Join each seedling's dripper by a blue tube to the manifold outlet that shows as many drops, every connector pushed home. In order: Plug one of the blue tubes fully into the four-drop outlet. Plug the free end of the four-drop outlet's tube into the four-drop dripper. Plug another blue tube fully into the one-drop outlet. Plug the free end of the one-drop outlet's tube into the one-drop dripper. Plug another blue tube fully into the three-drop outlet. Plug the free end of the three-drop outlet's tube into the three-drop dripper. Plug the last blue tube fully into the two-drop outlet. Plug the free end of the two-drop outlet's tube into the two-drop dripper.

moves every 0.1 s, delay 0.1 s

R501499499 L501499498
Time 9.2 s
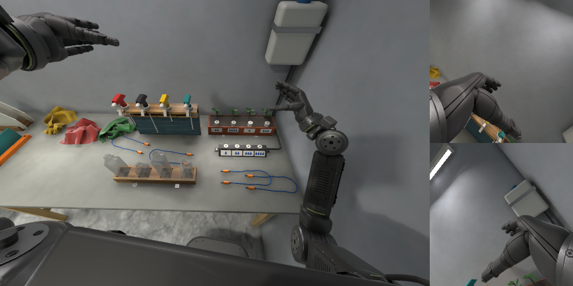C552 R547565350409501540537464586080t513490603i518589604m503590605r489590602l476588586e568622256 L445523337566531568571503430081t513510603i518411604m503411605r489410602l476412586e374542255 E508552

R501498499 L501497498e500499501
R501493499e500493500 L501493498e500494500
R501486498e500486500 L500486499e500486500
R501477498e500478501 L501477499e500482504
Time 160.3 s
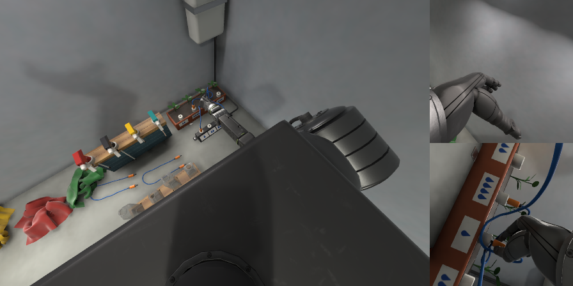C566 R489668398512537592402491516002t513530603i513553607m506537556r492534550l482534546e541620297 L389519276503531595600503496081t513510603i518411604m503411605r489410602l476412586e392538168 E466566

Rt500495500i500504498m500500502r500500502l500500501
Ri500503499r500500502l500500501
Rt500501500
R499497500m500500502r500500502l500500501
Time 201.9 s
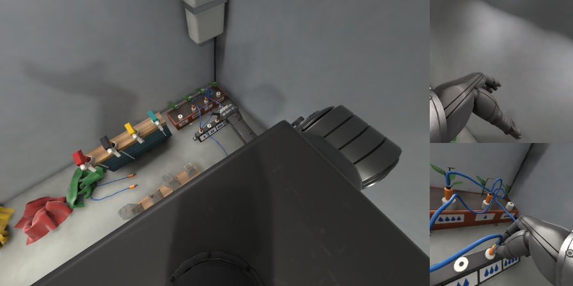C566 R505675373473596504514500599000t513531605i513546606m505537557r492534551l482533546e553622284 L389519276503531595600503496081t513510603i518411604m503411605r489410602l476412586e391538168 E466566

R501500500500499500500t501510497i502490497l500501499
R501500500500497500500l500501499
R501501500500493499500
R501501500500489499500
R501501500500485498500t500511497
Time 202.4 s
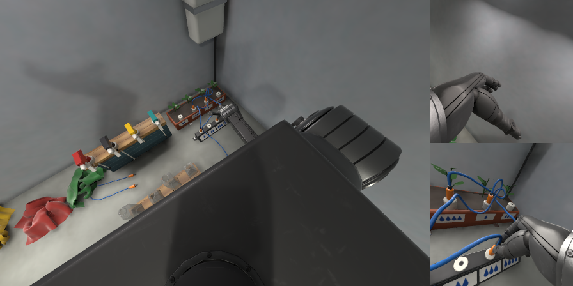C566 R505675373473596502509500600000t513531605i514546606m505537556r492535550l482534545e555622285 L389519276503531595600503496081t513510603i518411604m503411605r489410602l476412586e391538168 E466566

R500501500500482498500
R500501500500479498500
R499502500500478498500
R500502501500477498500
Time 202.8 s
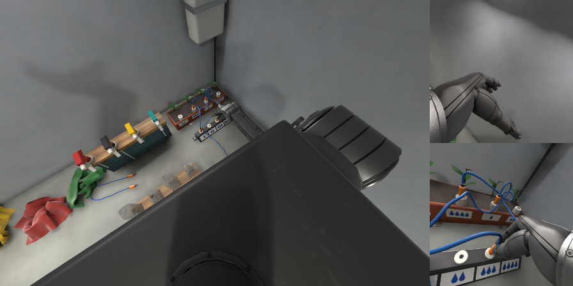C566 R505675373475597497489500599000t513531605i514546606m505537556r492535550l482534545e562619291 L389519276503531595600503496081t513510603i518411604m503411605r489410602l476412586e391538169 E466566

R500502501500478498500
R501501501500478498500
R501501500501478498500
R501501500501477498500
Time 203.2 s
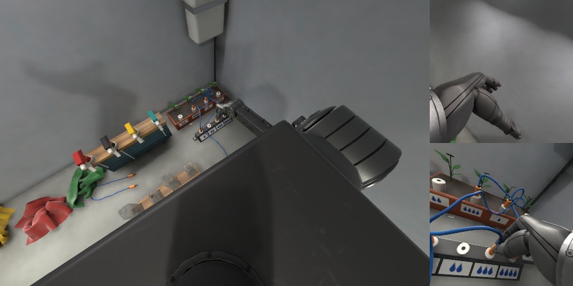C566 R505675373480598492464500593000t513531605i514546606m505537556r492535550l482534545e568614299 L389519276503531595600503496081t513510603i518411604m503411605r489410602l476412586e391538169 E466566

R500501500501477498500
R500501500501478498500
R500502500501478498500
R501501500502478498500
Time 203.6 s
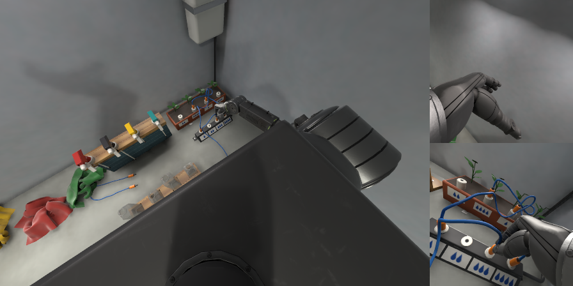C566 R504675373485598489442500581000t513531605i514546606m505537556r492535550l482534545e571609306 L389519276503531595600503496081t513510603i518411604m503411605r489410602l476412586e391538169 E466566

R501501500502477498500
R501501500502477499500
R500501500502477499500
R500501500502478499500
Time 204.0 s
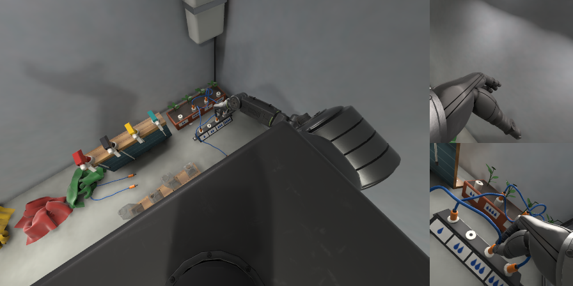C566 R504675373490599487423500564000t513531605i514546606m505537556r492535550l482534545e571605312 L389519276503531595600503496081t513510603i518411604m503411605r489410602l476412586e391538169 E466566

R500501499502478499500
R500501499502478499500
R500501499502477499500
R500501499502478499500
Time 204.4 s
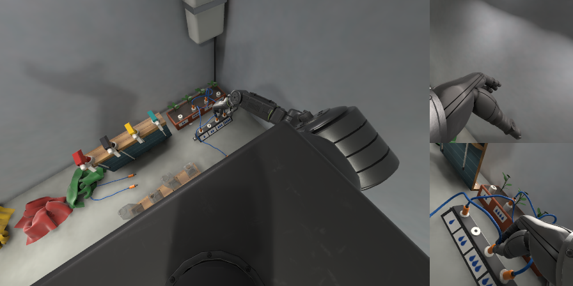C566 R504675373494599488411500545000t513531605i514546606m505537556r492535550l482534545e569604314 L389519276503531595600503496081t513510603i518411604m503411605r489410602l476412586e391538168 E466566

R500501499502480499500
R500501499502484499500
R500501499501488500500
R500501499501492500500
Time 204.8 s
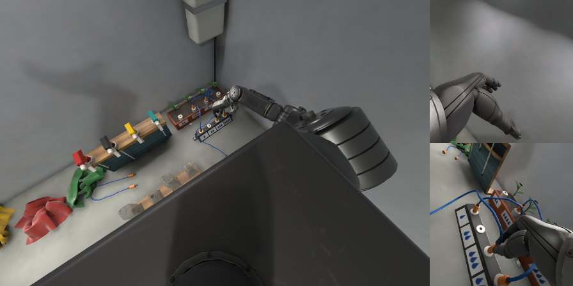C566 R504675373498599489402500522000t514531605i514546606m505537556r492535550l482534545e565603318 L389519276503531595600503496081t513510603i518411604m503411605r489410602l476412586e391538168 E466566

hold
hold
hold
R501503500
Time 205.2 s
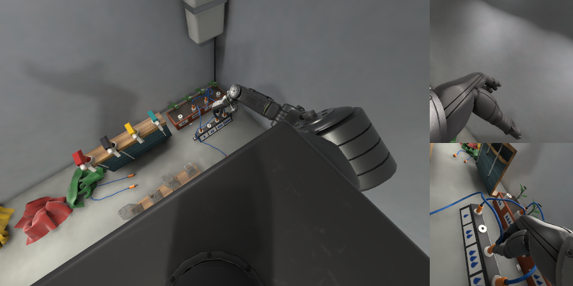C566 R504675373498599489401500517000t514531605i514546606m505537556r492535550l482534545e564603318 L389519276503531595600503496081t513510603i518411604m503411605r489410602l476412586e391538168 E466566

R502505501
R502507501i501490496r500501499l500500499
R502509500m500501499
hold
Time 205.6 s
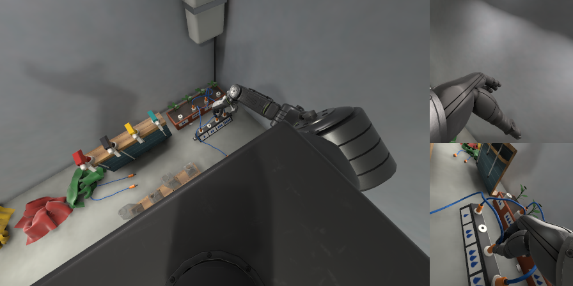C566 R504675373498599490401500517000t514531605i514546606m505537556r492535550l482534545e564603319 L389519276503531595600503496081t513510603i518411604m503411605r489410602l476412586e391538169 E466566

hold
Ri502491497
Rt500510497
Ri501491497
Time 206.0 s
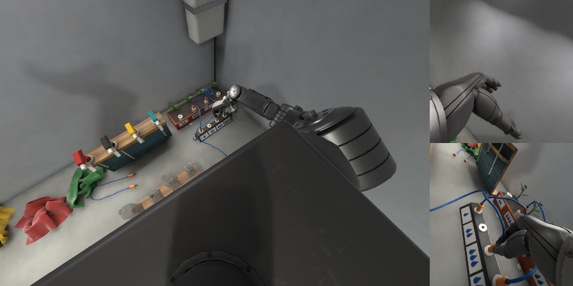C566 R504676373498599490401500517000t514531605i514546606m505538555r492536549l482534544e563604319 L389519276503531595600503496081t513510603i518411604m503411605r489410602l476412586e391538169 E466566

hold
Rm500499501
hold
R501506499t500514495i502487495
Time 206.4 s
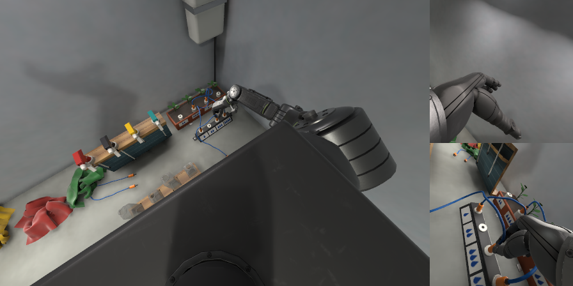C566 R504676373498599490401500517000t514531605i513547606m505537555r492536549l482534544e563604319 L389519276503531595600503496081t513510603i518411604m503411605r489410602l476412586e391538169 E466566

R502507498t501517494i503484494m500501499r499500499
R502510498m500501498l500501499
R502513498r500500498
R502515498i501483493m500500498
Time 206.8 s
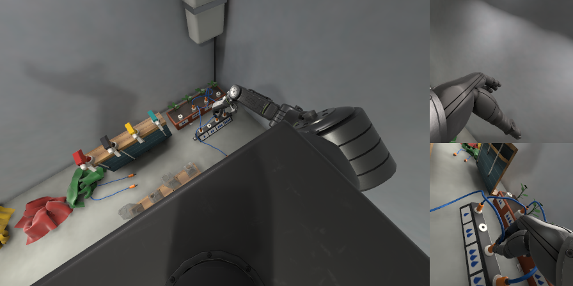C566 R504676373498599490401500517000t514532605i516547606m505538554r491536548l482535544e563604319 L389519276503531595600503496081t513510603i518411604m503411605r489410602l476412586e391538169 E466566

R502516499i500484494r500501499
hold
R503514500
Rt500509497i494493497m500500501
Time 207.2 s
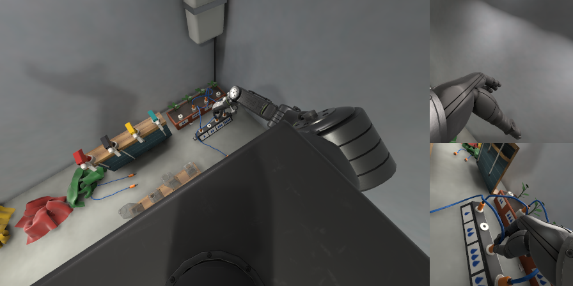C565 R505678374498599490401500517000t513534604i522541605m505538553r491536547l482535543e561604320 L389519276503530595600503496081t513510603i518411604m503411605r489410602l476412586e391538170 E466566

Ri493497499m500500502r500499501l501499501
R499511501m500499503r500499502
Ri498495498r500499502l501499502
Rm500500502
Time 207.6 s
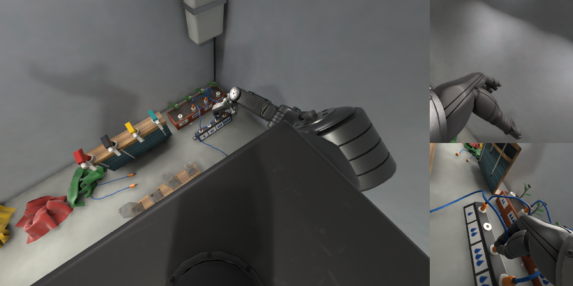C565 R504678373498599490401500516000t507535603i516540605m505537555r492535549l482534544e561605321 L389519276503530595600503496081t513510603i518411604m503411605r489410602l476412586e391539171 E466566

hold
hold
hold
R500507506
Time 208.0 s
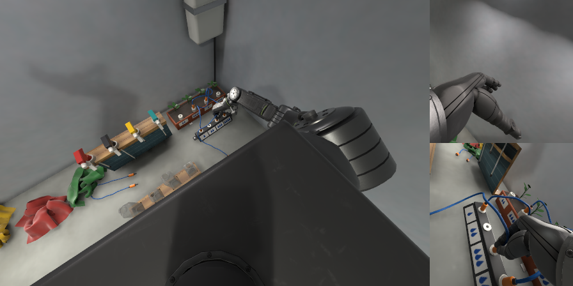C565 R504678373498599490401500517000t506535603i516540605m505537556r492535550l482534545e561605320 L389519277503530595600503496081t513510603i518411604m503411605r489410602l476412586e391539171 E466566

R500502506
R500499506
R500496506t507508499i500495498r500500501
R500496506t506502500i499500499m500499502l500500501
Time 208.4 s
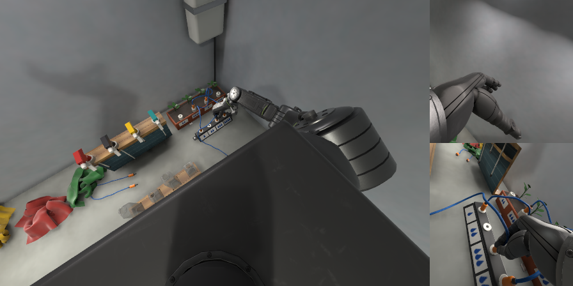C565 R505678372499599489401500516000t506535603i516540605m505537556r492535550l482534545e562604319 L389519276503531595600503496081t513510603i518411604m503411605r489410602l476412586e391539170 E466566

Rt506491501i498512501m500499504r500500502l500499503
R500497506t506484501i497520501m500500505l500499503
Rt504485500i498522501m500500504r500498503l500499503
Rt501490500i497523502r500498503
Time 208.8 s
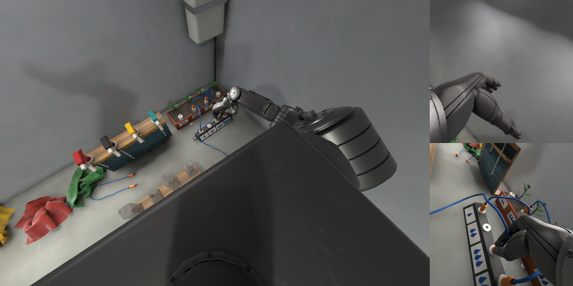C565 R505677372498599489401500517005t512525605i515548604m505537561r492535552l482533548e563604319 L389519276503531595600503496081t513510603i518411604m503411605r489410602l476412586e391538169 E466566

Ri498509500
Ri499501500r500500502l500500501
Ri500497500
hold
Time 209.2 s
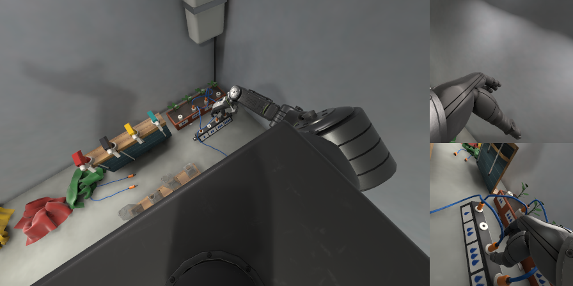C566 R505677372498599489401500517019t513518604i512563605m505536562r492533555l482533550e563604317 L389519276503531595600503496081t513510603i518411604m503411605r489410602l476412586e392538168 E466566

hold
R500498501
R501495503
R502489506
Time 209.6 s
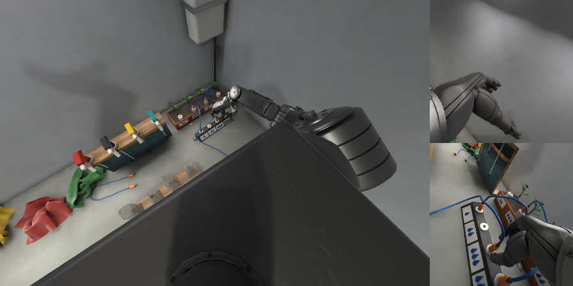C566 R505677373498599490401500517018t513518605i513561605m505536562r492533555l482533550e563604318 L389519276503531595600503496081t513510603i518411604m503411605r489410602l476412586e391538168 E466566

R503483509
R503480511
R503480511
R502485508
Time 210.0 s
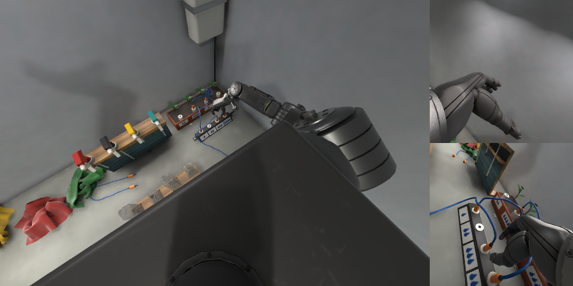C566 R505671376498599490401500517018t513518605i513561605m505536562r492533555l482533550e564601320 L389519276503531595600503496081t513510603i518411604m503411605r489410602l476412586e391538168 E466566

R501489505
R501494503
hold
hold
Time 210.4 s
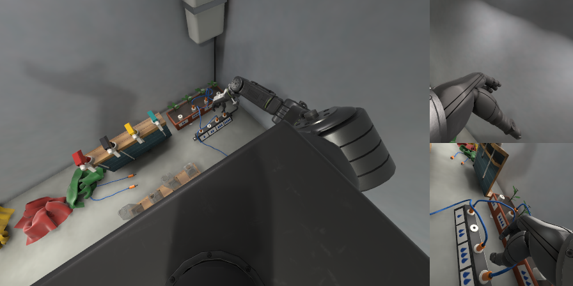C566 R505668378498599490401500517018t513518605i513561605m505536562r492533555l482533550e565600320 L389519276503531595600503496081t513510603i518411604m503411605r489410602l476412586e391538168 E466566

hold
R501497498500503500500
R501494497499506500500
R503489494499512500500
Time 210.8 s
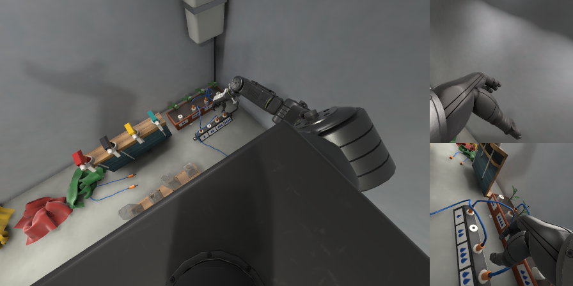C566 R506667378498599489402500519018t513518605i513561605m505536562r492533555l482533550e566600320 L389519276503531595600503496081t513510603i518411604m503411605r489410602l476412586e391538168 E466566

R504486491498516500500
R505485488498520501500e530493489
R505486486498522501500
R505487485498523502500
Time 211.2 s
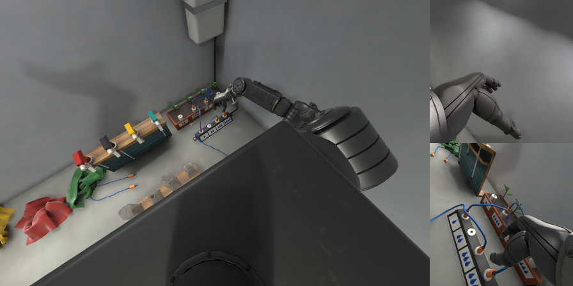C566 R507663374496599488408501539018t513518605i513561605m505536562r492533555l482533550e575598317 L389519276503531595600503496081t513510603i518411604m503411605r489410602l476412586e391538168 E466566

R506488484498523502500
R506489483498523502500
R506491482498523502500
R506492482498524502500
